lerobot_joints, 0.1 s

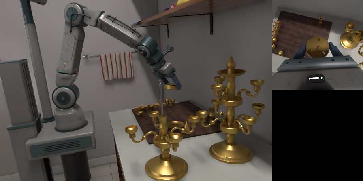R joints 7 12 -21 113 45 39 -76, 561 -146 254, 53 16 -83, 30 -95 1, 79. Torso joints 511. Base. Camera 209 -1083 479, 18 96 -23, 97 -21 -10
{"j1.pos": 6.8, "j2.pos": 12.4, "j3.pos": -21.1, "j4.pos": 112.6, "j5.pos": 45.4, "j6.pos": 39.2, "j7.pos": -76.3, "grip.pos": 72, "t1.pos": 511.1, "forward.pos": 0.0, "left.pos": 0.0, "turn_left.pos": 0.0}

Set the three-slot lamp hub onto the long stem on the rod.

{"j1.pos": 6.2, "j2.pos": 8.3, "j3.pos": -24.8, "j4.pos": 113.4, "j5.pos": 39.9, "j6.pos": 36.8, "j7.pos": -65.8, "grip.pos": 62, "t1.pos": 511.3, "forward.pos": 0.0, "left.pos": 0.0, "turn_left.pos": 0.0}
